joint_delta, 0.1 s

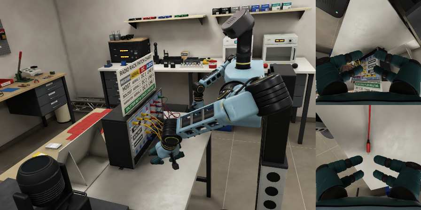R joints 84 88 -115 123 72 -64 62, 332 -358 876, 0 0 -100, 92 -38 0, 19, tips 19 -18 109, 19 18 109, -19 18 109, -19 -18 109. L joints 44 130 -67 134 -44 42 22, 315 363 1045, 34 -43 -84, 79 61 1, 21, tips 19 18 109, 19 -19 109, -19 -19 109, -19 19 109. Torso joints 765. Base. Camera 15 1094 1607, 36 -85 -38, -93 -36 -8

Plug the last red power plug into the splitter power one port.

R495500497498492507509501t500500500i500500500m500500500r500500501 L500500500500500500500499t500500500i500500500m500501500r500500500 B500500500
